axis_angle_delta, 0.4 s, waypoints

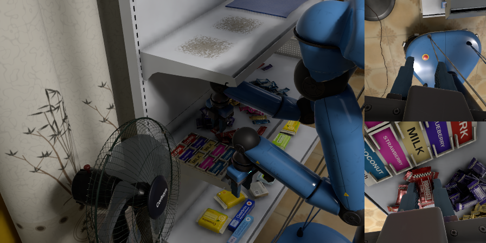R 491 -45 796, 13 -18 -97, 97 -16 16, 27. L 268 194 784, 10 -14 -99, -26 -96 11, 36. Base. Camera -126 999 1669, 49 -65 -57, -82 -57 -5

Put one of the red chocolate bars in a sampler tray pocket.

right position: 8.6 11.2 -0.4; rotation: 0.54 0.61 0.59 12.0; gripper: 1.7
left position: 0.0 0.0 0.0
base: 0.0 0.0 0.0
